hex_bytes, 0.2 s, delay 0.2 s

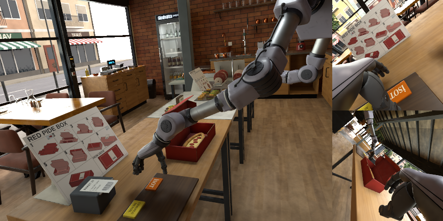R 356 414 1413, -56 82 -10, -69 -53 -49, 40, tips 15 20 124, 23 74 125, 5 74 125, -11 40 66, -27 37 59. L -105 463 826, 0 100 0, 94 0 -35, 86, tips 15 4 125, 25 -97 126, 5 -97 125, -15 -97 122, -38 -95 107. Base. Camera 1339, -3 27 96, 99 11 0

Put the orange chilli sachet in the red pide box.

80080080080080080095880080080080080080080080080080080080080080080080180F8B480080080048D8007FA7FE8068048008008237F480783D7FD803833811800800800
